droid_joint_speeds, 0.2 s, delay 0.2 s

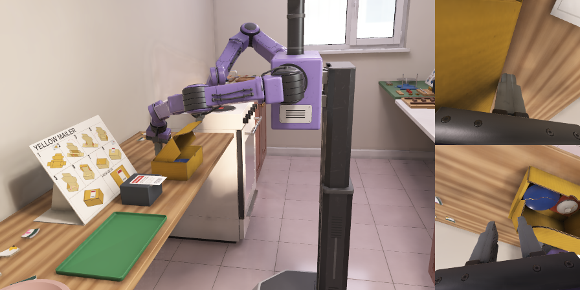R joints 130 38 48 129 -85 -73 84, 471 -143 1045, 47 -8 -88, -38 88 -29, 34. L joints 85 12 75 62 -69 -61 -23, 626 -19 920, 21 -30 -93, 98 4 21, 0. Torso joints 825. Base. Camera 34 1479 1439, 20 -93 -30, -98 -20 -5

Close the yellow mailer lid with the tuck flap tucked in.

[-0.06, -0.02, 0.16, 0.04, -0.22, 0.01, -0.51, 0.58, 0.00, 0.00, 0.00, 0.00, 0.00, 0.00, 0.00, 1.00, 0.000, 0.000, 0.000, 0.00]
